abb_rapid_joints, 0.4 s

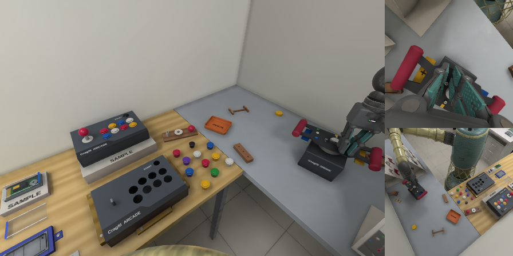R joints 124 56 59 107 112 88 50, 680 -328 155, -12 1 -99, 11 99 0, 12. Torso joints 519. Base. Camera 130 28 576, 71 26 -65, 34 -94 0
MoveAbsJ [124.0,56.5,59.3,106.6,112.1,88.2,49.9], vmax, fine, tool0;
g_MoveTo 12.4;
Set_torso [518.8];
Set_base [0.0,0.0,0.0];

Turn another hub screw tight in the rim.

MoveAbsJ [122.1,56.7,62.1,106.9,107.3,91.6,9.1], vmax, fine, tool0;
